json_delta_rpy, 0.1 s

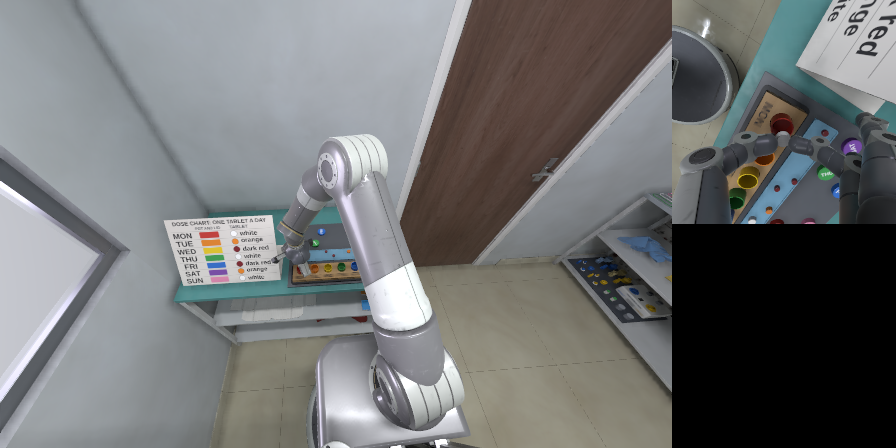R 524 253 80, 8 4 -100, 90 44 9, 12, tips 0 -20 158, 30 101 174, 0 16 160, -30 101 174. Base. Camera 17 149 920, 65 -6 -76, -10 -100 0

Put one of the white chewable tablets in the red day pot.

{"arm": {"position": {"x": 0.6, "y": 1.1, "z": -7.1}, "rotation": {"roll": -0.9, "pitch": 1.6, "yaw": 0.0}, "grip": 0.00}}
